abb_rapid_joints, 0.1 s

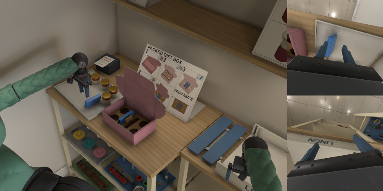R joints -3 81 -6 105 79 -83 16, 597 -677 135, 0 0 -100, -1 100 0, 110. L joints 55 31 -53 83 59 -101 11, 888 210 115, 0 0 -100, 46 89 -1, 46. Torso joints 812. Base. Camera -239 -563 1225, 71 27 -65, 36 -93 0
T_ROB_R: MoveAbsJ [-2.8,81.5,-6.5,105.2,79.2,-83.1,15.8], vmax, fine, tool0;
T_ROB_R: g_MoveTo 110.0;
T_ROB_L: MoveAbsJ [55.3,31.4,-52.8,83.2,58.5,-101.2,11.5], vmax, fine, tool0;
T_ROB_L: g_MoveTo 46.4;
Set_torso [812.0];
Set_base [0.0,0.0,0.0];

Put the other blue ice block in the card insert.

T_ROB_R: MoveAbsJ [-2.8,81.5,-6.5,105.3,79.2,-83.1,15.9], vmax, fine, tool0;
T_ROB_L: MoveAbsJ [54.8,31.3,-53.0,83.0,58.1,-100.5,11.3], vmax, fine, tool0;
